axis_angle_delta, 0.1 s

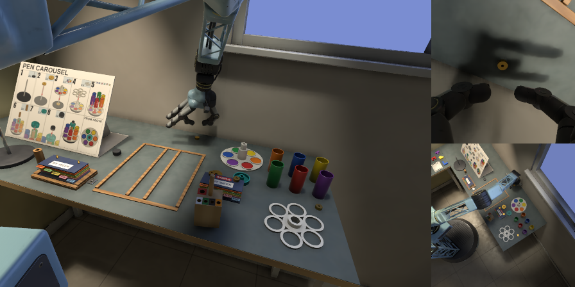R 936 -190 875, 23 9 -97, -22 97 4, 31, tips 0 -29 158, 30 125 157, 0 26 160, -30 123 158. Camera 55 -239 1268, 88 -4 -48, 1 -100 9

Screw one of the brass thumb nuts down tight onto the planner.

position: 0.1 0.1 -2.4; rotation: -0.43 -0.89 -0.16 0.6; gripper: 3.1; thumb: 0.0 0.0 0.0; index: 0.0 0.0 -0.1; middle: 0.0 0.0 0.0; ring: 0.0 0.2 -0.2
